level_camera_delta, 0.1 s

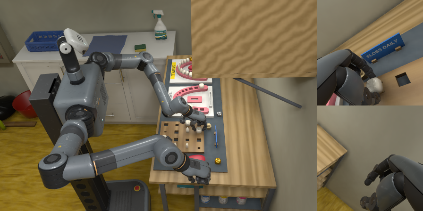R 60 940 580, 0 100 -1, 100 0 1, 13, tips 17 26 123, 25 66 125, 6 44 75, -13 40 67. L 112 1219 1078, 1 100 -1, -99 1 -12, 16, tips 17 -24 124, 25 -67 125, 6 -44 75, -13 -40 67. Camera 1270, -7 69 72, 100 9 0

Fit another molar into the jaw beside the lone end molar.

R500500500500500500501t500499500i500500500m500499500r500500500 L500477502500502500485t501492497i500508497m500500497r500500497
